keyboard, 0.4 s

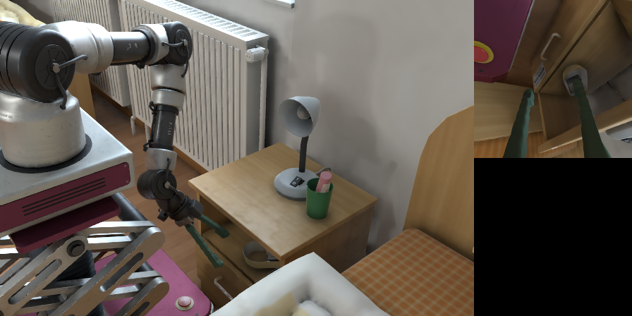R -44 874 942, 57 82 4, 14 -14 98, 85. Camera 1232, 0 53 85, 100 0 0

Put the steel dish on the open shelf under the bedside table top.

esc
